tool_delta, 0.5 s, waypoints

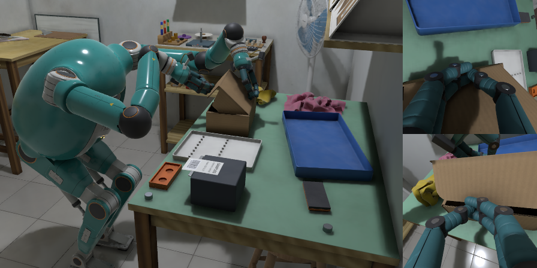R 31 433 1285, 86 50 11, 3 16 -99, 0, tips 0 1 142, 12 0 144, -12 3 144. L 178 440 1237, 27 77 -58, -43 -44 -79, 0, tips 0 4 145, 12 -5 146, -12 -5 146. Base. Camera 548, 0 43 90, 100 -1 0

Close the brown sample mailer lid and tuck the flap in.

R497506520500500500501t500518489i500485492m500486492 L490509477500491495500t500499499i500501500m500501500 B500500500
